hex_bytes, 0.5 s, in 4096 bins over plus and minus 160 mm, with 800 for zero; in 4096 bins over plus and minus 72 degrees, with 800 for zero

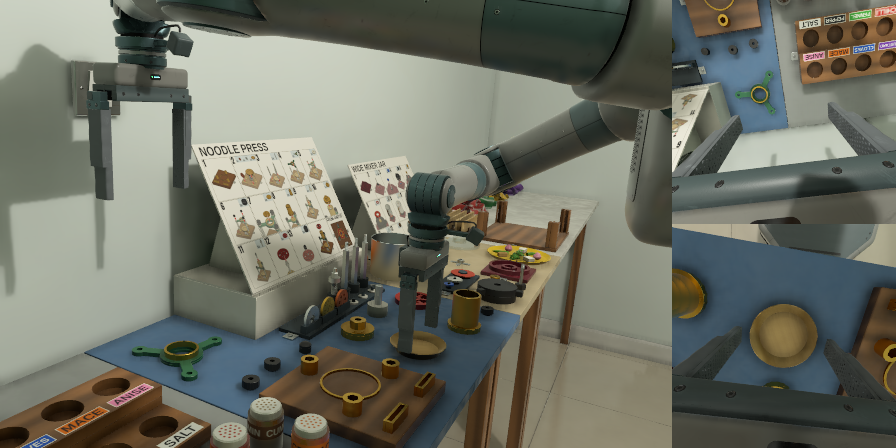R 175 412 953, 1 100 0, -49 0 -87, 123. L -268 136 793, 0 100 0, -49 0 -87, 128. Base. Camera 449, 1 22 98, 100 -5 0

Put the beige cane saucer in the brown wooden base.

8077FC8728008008000A0800800800800800800000800800800
